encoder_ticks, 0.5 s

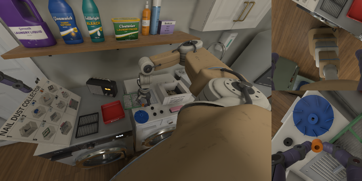R joints 92 60 -110 114 -74 -6 135, 318 -381 115, 0 -1 -100, 99 15 -1, 14, tips 0 -15 145, 0 15 146. L joints 156 -10 -147 72 -33 80 -88, 399 95 486, 0 0 -100, 0 -100 0, 126, tips 0 75 146, 0 -74 147. Torso joints 622. Base. Head -45 44. Camera 74 -61 645, 51 -51 -70, -71 -71 0
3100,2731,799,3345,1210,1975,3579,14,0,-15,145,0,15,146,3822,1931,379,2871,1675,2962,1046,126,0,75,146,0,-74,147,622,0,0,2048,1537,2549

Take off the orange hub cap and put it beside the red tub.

3013,2453,791,3252,1271,1927,3564,0,0,-3,141,0,-3,138,3822,1930,381,2872,1674,2961,1047,126,0,75,146,0,-74,147,622,0,0,2048,1537,2549
